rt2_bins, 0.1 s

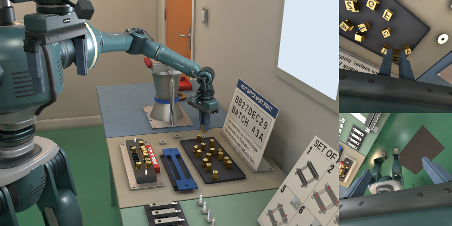R 369 -191 520, 0 0 -100, 0 -100 0, 110. L 335 621 90, 0 1 -100, -88 47 0, 15. Base. Camera 887 -753 749, -42 82 -38, 89 46 0

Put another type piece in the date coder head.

0 128 128 128 128 128 128 0 115 108 128 129 128 152 255 128 128 128
